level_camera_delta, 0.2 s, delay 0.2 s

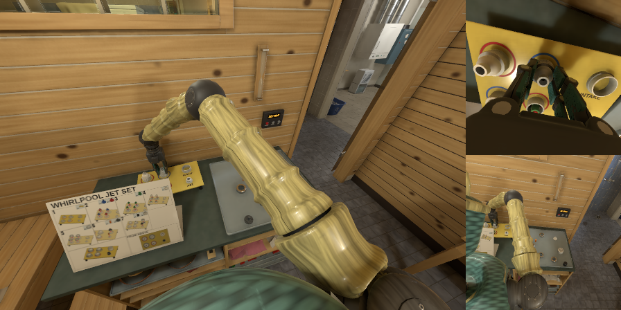R -420 659 650, 0 100 0, 96 0 28, 31. Base. Head -22 40. Camera 753, 0 64 77, 100 0 0

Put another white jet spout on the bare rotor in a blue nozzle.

R500500500500500500526 E501500
